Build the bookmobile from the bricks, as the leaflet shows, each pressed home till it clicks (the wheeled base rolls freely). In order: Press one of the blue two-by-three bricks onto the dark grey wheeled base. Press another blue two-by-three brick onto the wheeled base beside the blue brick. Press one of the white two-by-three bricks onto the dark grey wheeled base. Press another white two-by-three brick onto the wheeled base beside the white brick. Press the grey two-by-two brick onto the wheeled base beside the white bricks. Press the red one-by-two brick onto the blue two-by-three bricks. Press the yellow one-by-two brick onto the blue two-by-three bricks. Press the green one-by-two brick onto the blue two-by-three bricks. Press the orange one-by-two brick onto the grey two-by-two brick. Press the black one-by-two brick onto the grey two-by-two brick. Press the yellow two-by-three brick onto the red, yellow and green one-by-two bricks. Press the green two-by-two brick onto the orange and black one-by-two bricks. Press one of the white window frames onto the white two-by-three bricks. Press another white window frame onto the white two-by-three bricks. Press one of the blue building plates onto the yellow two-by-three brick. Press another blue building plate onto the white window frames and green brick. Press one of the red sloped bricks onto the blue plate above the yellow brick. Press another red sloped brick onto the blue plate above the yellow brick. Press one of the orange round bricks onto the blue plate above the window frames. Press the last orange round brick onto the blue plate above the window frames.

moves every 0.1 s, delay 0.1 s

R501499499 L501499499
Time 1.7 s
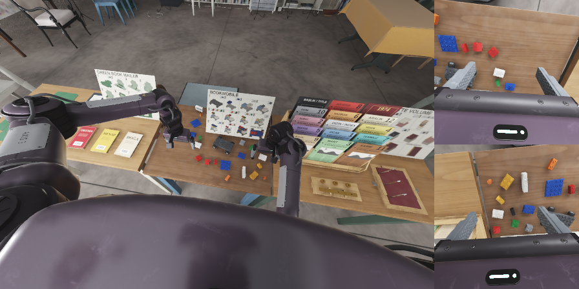C560 R556666323500600500402500517110e544624237 L452665340500600500402500518110e397567300 E509559

R504501499504496494500 L500499498500508500500
R508504500510490484500 L499500497500521500500
R512506499513486479500 L498500496499529500500
R513506497513484478500 L497500495499532500500
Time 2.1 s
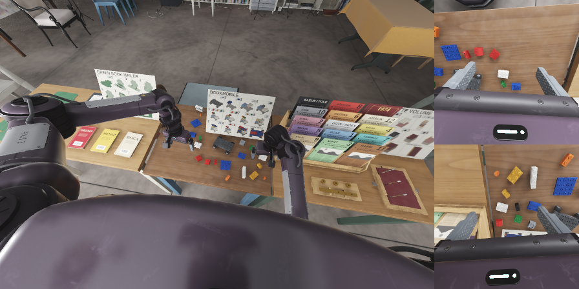C560 R558667323516598510402515508110e554625233 L452665339500600499408501538110e397566300 E509559

R514506494511484479500 L496500495498532500500
R516506492509485481500 L494499495498531500500
R517505491507486484500 L492498495498530501500e502494503
R518504489504486486500 L490498494498529501500e501491503
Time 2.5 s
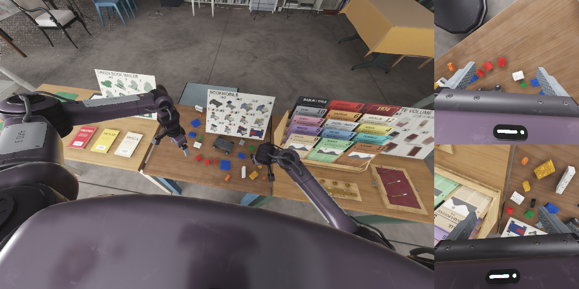C560 R564670321541586532411545490110e589615233 L449665338499600497436502577110e395565300 E509559

R519504486502486488500 L489497493497528501500
R521503483501486490500 L487497491497527501500
R524503480499485492500 L485496489497526501500
R525503477497484494500 L483495488497526501500
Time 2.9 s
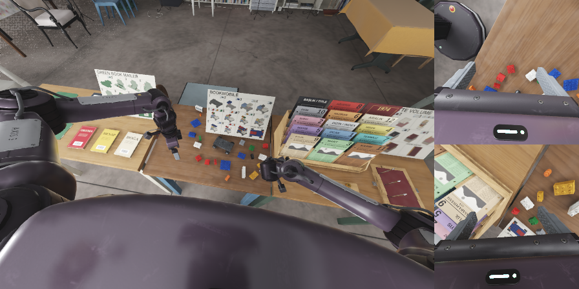C560 R573671315547577544425561474110e609596240 L443664334496600493474505596110e395562300 E509559

R528503472494482496500e528450497 L479494485496528501500
R532502466491479497500e527450480 L474494481495529502500
R534500460489476499500 L470492477496528501500
R534497458487474502500 L467491473496527501500
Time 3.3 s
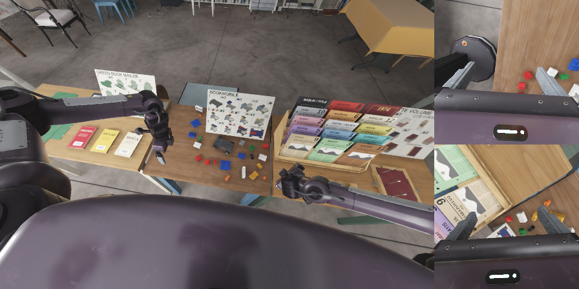C560 R586672302538579548440560447110e622574238 L433662328490599490517512598110e390559296 E509559

R532494457485472502500 L464491470497525500500
R531491457484471502500 L461492467497524499500
R528489458483469502500 L459492464498523498500
R526486459483467501500 L458492462499522497500
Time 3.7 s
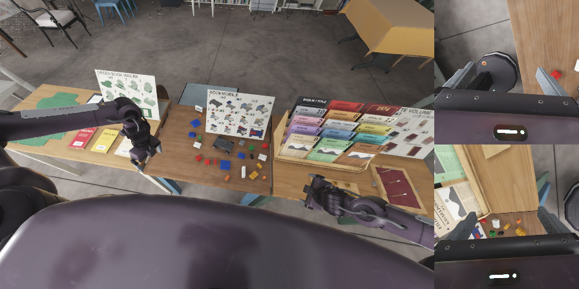C560 R600669284515590540469543415110e626555215 L417658315487599490553515583110e378555283 E509559

R524484460484466500500 L458493460499521496500
R522483461484465499500 L458494458500521495500
R519482465485465498500 L459494458502520494500e490494418
R516481468486465497500 L462495458502519494500e501494419
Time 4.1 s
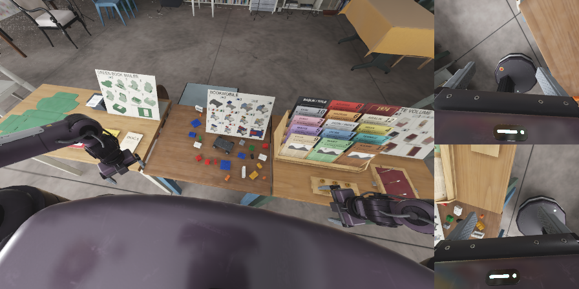C560 R610662267499598520519520404110e623545198 L398655298491599494578511562110e367552254 E509559

R512481472487467496500 L465496460503517494500e508493427
R510483477488470496500 L469496464503515494500e514489439
R507489485492478497500 L477497474502511496500e512493460
R503495494e500502500 L490499490e507496484
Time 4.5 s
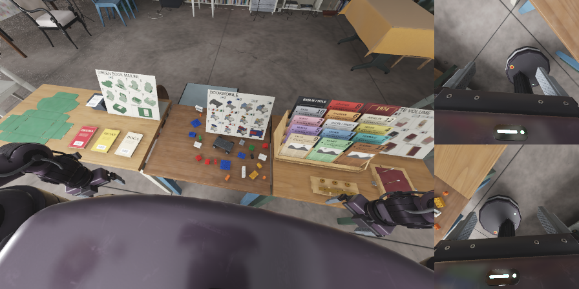C560 R615654256499600502562502421110e621542195 L383653282499600499591501542110e370549222 E509559

Re500503500 L498500498
R500500501499500500500 L500500500500500500500
hold
hold
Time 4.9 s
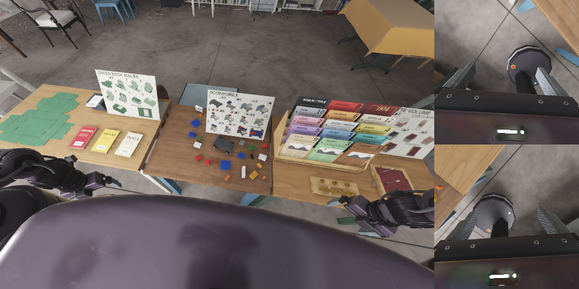C560 R615653255500600500565500424110e621542194 L382653280500600500592500539110e371547217 E509559

B501501497
B503505488
B505511476
B508516464
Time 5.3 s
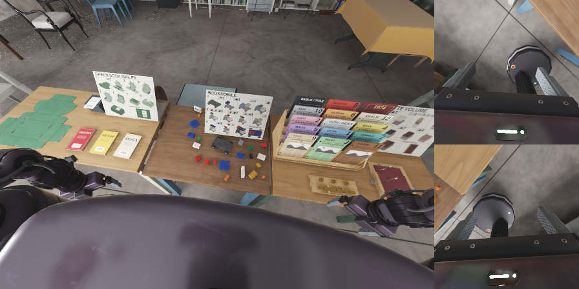C560 R615654256499600500565500424110e621542196 L382653281500600500592500540110e371548216 E509559

B511519454
B514523445
B516527438
B517529432
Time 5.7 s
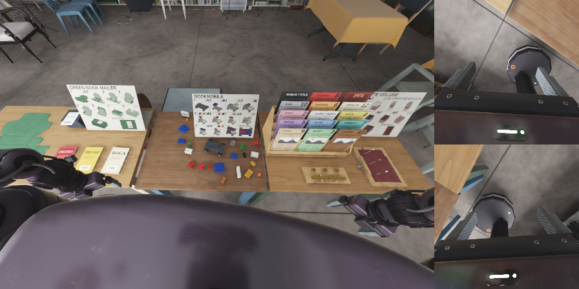C560 R615653255500600500565500424110e623542197 L382653281500600500592500540110e373548214 E509559

B518530427
B519531424
B520531424
B519531426
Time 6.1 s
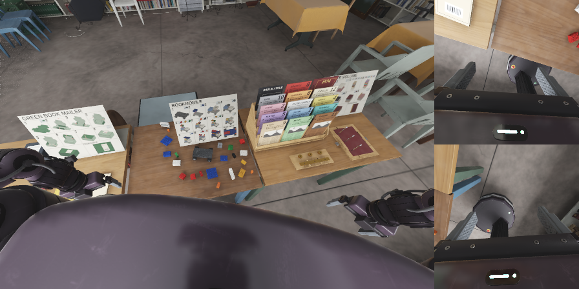C560 R615653255500600500565500424110e623542198 L382653281500600500592500540110e373548213 E509559

B518530430
B516527435
B514524442
B512521450
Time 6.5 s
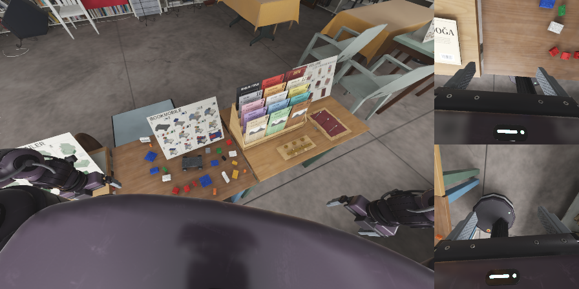C560 R615653255500600499565500424110e624542196 L382654280500600500592500540110e373547213 E509559

B510517460
B507512471
B504508482
hold
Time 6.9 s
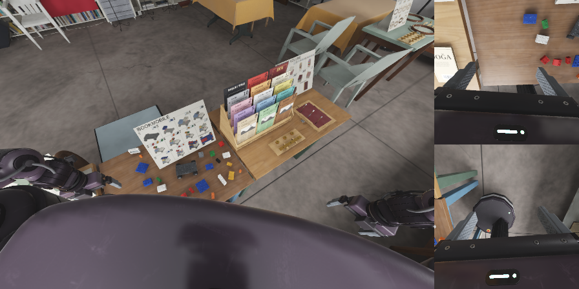C560 R615653255500600499565500424110e622542195 L382654280500600500592500540110e372547216 E509559

hold
hold
hold
hold
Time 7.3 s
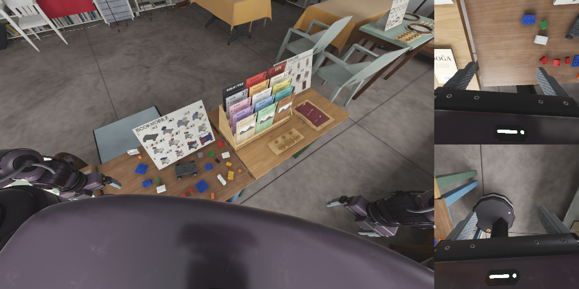C560 R615654255500600500565500424110e621542195 L382653280500600500592500540110e371547217 E509559

hold
hold
hold
hold
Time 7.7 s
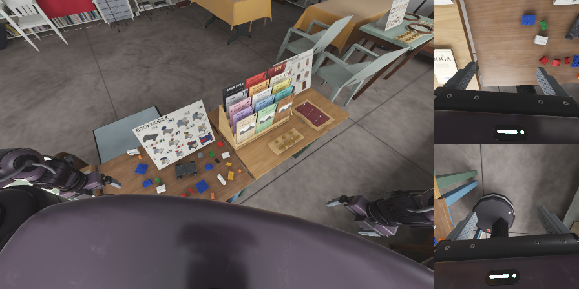C560 R615653255500600499565500424110e621542194 L382653280500600500592500540110e371547217 E509559

hold
E494491
E480471
E466451
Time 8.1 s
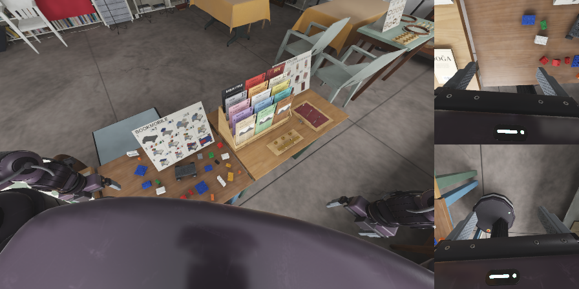C559 R615654257500600500566500425110e621543196 L381654279500600500591500541110e371548215 E509558

E462445
E472460
hold
hold
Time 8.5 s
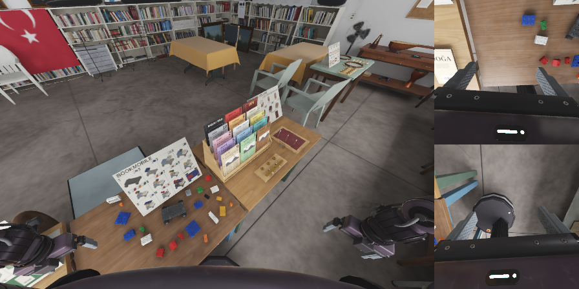C547 R610658270500600499576500435110e625547212 L376658260500600500585500553110e375552196 E501547

hold
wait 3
L500500499
R500503499e500503500 L500503499e500503500
R500508499e500508500 L500508499e500508500
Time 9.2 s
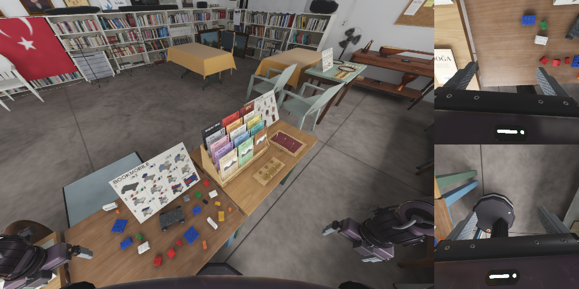C546 R609659272500600499577500436110e625548213 L375659258500600500584500554110e375553194 E500546

R500513499e500514500 L500513499e500514500
R500518499e500518500 L500518499e500518500
R500523499e501521502 L500523499e500520502
R500523499e501520503 L500523499e499519502
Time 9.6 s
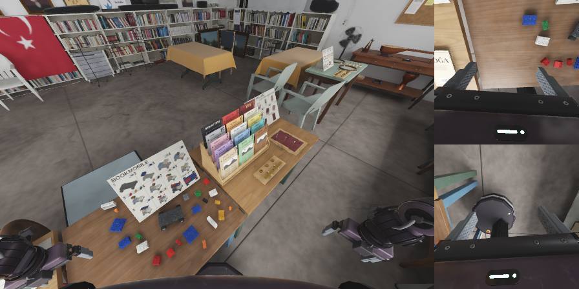C546 R609659272500600499577500436110e625548213 L375659258500600500584500554110e375553194 E500546

R500518500e500516502 L500518499e499516501
R500517500e500518500 L500517499e500518500
R500517498e500519499 L500517499e501518500
R501516499e500517499 L500516499e500517500
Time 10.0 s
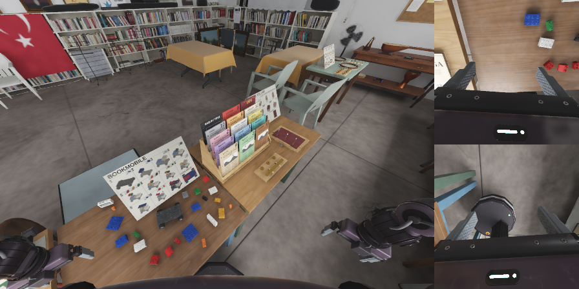C546 R609661271500600499577500436110e625548214 L375661258500600500584500554110e374553195 E500546

R500515499e500515500 L500515498e500516500
R500515500e500516500 L500516499e500516500
R500517499e500517500 L500517499e500517500
R500517499e500517500 L500517499e500517500
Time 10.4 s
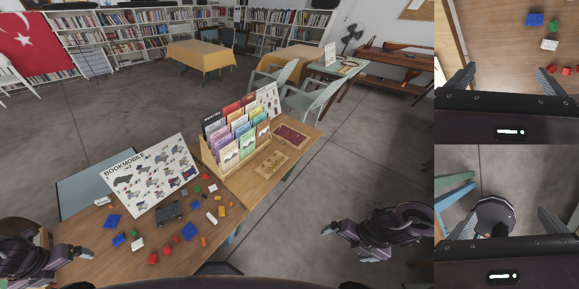C546 R609661272500600499577500436110e625548214 L375661258500600500584500554110e374553195 E500546

R500516499e500517500 L500516499e500517500
R500516499e500516500 L500516499e500517500
R500516499e500516500 L500516499e500517500
R500515499e500517499 L500515499e501516500
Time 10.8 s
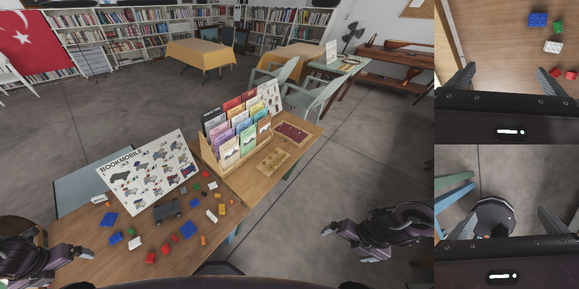C546 R609661272500600499577500436110e625548214 L375661258500600500584500554110e374553195 E500546

R500516499e500517499 L500516499e500517500
R500516499e500516500 L500516499e500517500
R500516499e500516500 L500516499e500516500
R500516499e500517500 L500516499e500517500
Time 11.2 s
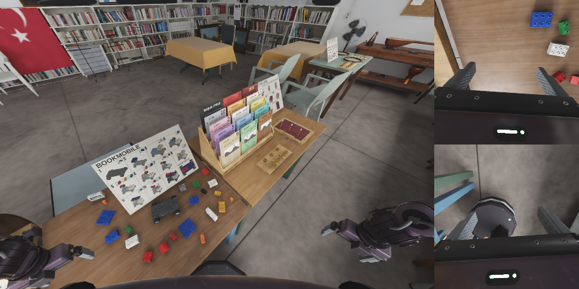C546 R609661272500600499577500436110e625548214 L375661258500600500584500554110e374553195 E500546

R500516499e500516500 L500516499e500516500
R500513499e500515499 L500513499e501515500
R500508499e499514497 L500509499e502515497
Re499508497
